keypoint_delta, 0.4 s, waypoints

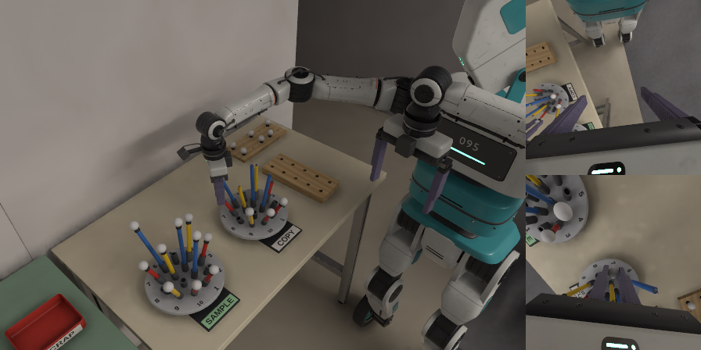R -131 864 906, 2 100 1, -24 -1 97, 23. L 305 632 682, 0 100 0, 66 0 -75, 128. Base. Camera 988, 0 65 76, 100 0 0

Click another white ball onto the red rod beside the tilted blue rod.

R502505501494499522505499477 L500500500 B500500500
